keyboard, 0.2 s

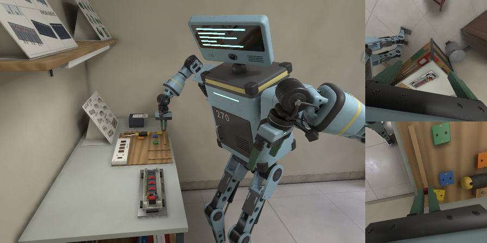R -121 651 1582, 0 100 0, -99 0 -13, 11. L 241 352 639, -17 97 19, -74 0 -67, 110. Base. Camera 715, 1 35 94, 100 -2 0

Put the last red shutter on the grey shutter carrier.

R> a1 r17 s31 i1 x11
